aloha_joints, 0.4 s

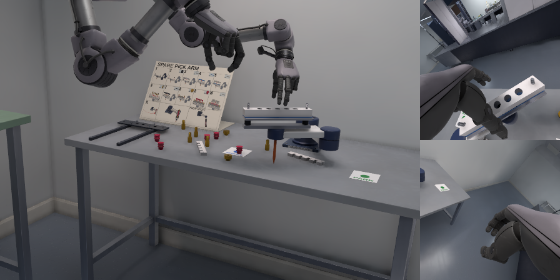R joints 13 16 128 15 -102 11, 480 -320 408, 1 0 -100, 100 -1 1, 32, tips 15 23 124, 23 71 125, 5 71 125, -11 40 66, -27 37 59. L joints 38 -1 62 36 -91 -65, 597 155 245, -9 -4 -99, -33 94 -1, 96, tips 15 12 123, 26 -106 124, 5 -106 125, -11 -39 67, -27 -36 62. Torso joints 634. Base. Camera 691 -1491 564, -19 94 -28, 98 21 3
[0.672, -0.013, 1.088, 0.635, -1.593, -1.127, 1.00, 0.015, 0.012, 0.123, 0.026, -0.106, 0.124, 0.005, -0.106, 0.125, -0.011, -0.039, 0.067, -0.027, -0.036, 0.062, 0.233, 0.287, 2.226, 0.267, -1.785, 0.186, 0.34, 0.015, 0.023, 0.124, 0.023, 0.071, 0.125, 0.005, 0.071, 0.125, -0.011, 0.040, 0.066, -0.027, 0.037, 0.059, 0.634, 0.000, 0.000, 0.000]

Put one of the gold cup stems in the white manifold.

[0.644, -0.002, 1.152, 0.634, -1.599, -1.077, 0.77, 0.015, -0.005, 0.124, 0.024, -0.089, 0.125, 0.005, -0.093, 0.125, -0.011, -0.040, 0.066, -0.027, -0.037, 0.060, 0.232, 0.287, 2.227, 0.267, -1.785, 0.186, 0.34, 0.015, 0.023, 0.124, 0.023, 0.070, 0.125, 0.005, 0.071, 0.125, -0.012, 0.040, 0.065, -0.027, 0.038, 0.059, 0.634, 0.000, 0.000, 0.000]
